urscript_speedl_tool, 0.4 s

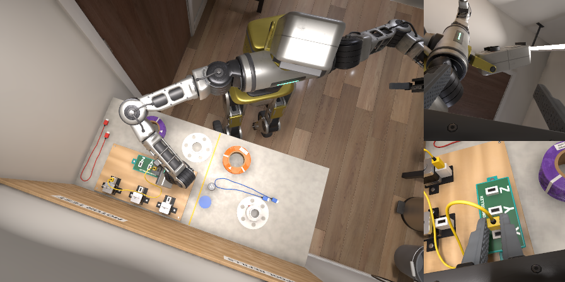R -240 1088 113, -66 72 22, 32 0 95, 16. L 624 774 350, -97 -23 -10, 25 -93 -28, 110. Base. Camera 1187, -1 98 21, 100 1 0

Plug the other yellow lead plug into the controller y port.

speedl(in_tool([0.026, 0.001, 0.083, -0.02, -0.01, 0.00]), a=5) # right
rq_move(255) # right
speedl(in_tool([0.000, 0.000, 0.000, 0.00, 0.00, 0.00]), a=5) # left
rq_move(0) # left
set_base([0.000, 0.000, 0.000])
